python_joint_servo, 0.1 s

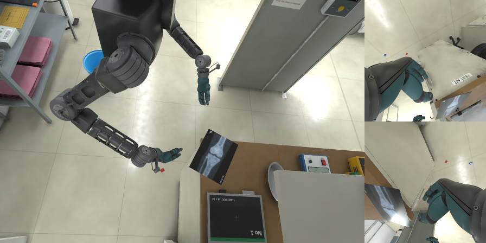R joints -51 12 22 117 76 -47 99, 285 -323 869, 79 61 -8, -3 -9 -100, 39, tips 15 20 124, 21 74 125, 4 74 125, -12 74 122. L joints -10 27 -32 108 49 -46 130, 381 10 868, 34 -94 -8, -2 -9 100, 39, tips 15 -19 124, 21 -73 126, 4 -73 125, -12 -74 122. Torso joints 632. Base. Camera 213 -657 1910, 5 43 -90, 97 20 15
right.servo_j([-0.888, 0.209, 0.384, 2.042, 1.327, -0.828, 1.732])
right.gripper.move(0.039)
right.move_thumb(0.015, 0.020, 0.124)
right.move_index(0.021, 0.074, 0.125)
right.move_middle(0.004, 0.074, 0.125)
right.move_ring(-0.012, 0.074, 0.122)
left.servo_j([-0.171, 0.467, -0.567, 1.886, 0.859, -0.797, 2.269])
left.gripper.move(0.039)
left.move_thumb(0.015, -0.019, 0.124)
left.move_index(0.021, -0.073, 0.126)
left.move_middle(0.004, -0.073, 0.125)
left.move_ring(-0.012, -0.074, 0.122)
torso.move(0.632)
base.move(0.000, 0.000, 0.000)

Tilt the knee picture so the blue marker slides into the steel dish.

right.servo_j([-0.890, 0.208, 0.382, 2.043, 1.326, -0.827, 1.733])
left.servo_j([-0.173, 0.469, -0.566, 1.887, 0.860, -0.797, 2.268])
left.move_ring(-0.013, -0.075, 0.121)
base.move(0.008, -0.046, 0.003)
